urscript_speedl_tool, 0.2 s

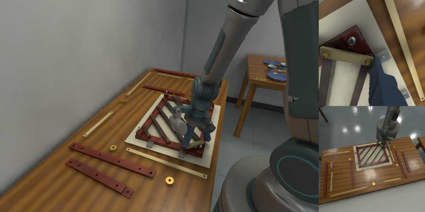R 118 523 503, -15 99 -7, -90 -17 -39, 90. Base. Camera 576, 1 56 83, 100 -2 0

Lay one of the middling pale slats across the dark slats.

speedl(in_tool([0.000, 0.007, -0.030, 0.00, 0.00, 0.00]), a=5)
rq_move(0)
set_base([0.000, 0.000, 0.00])
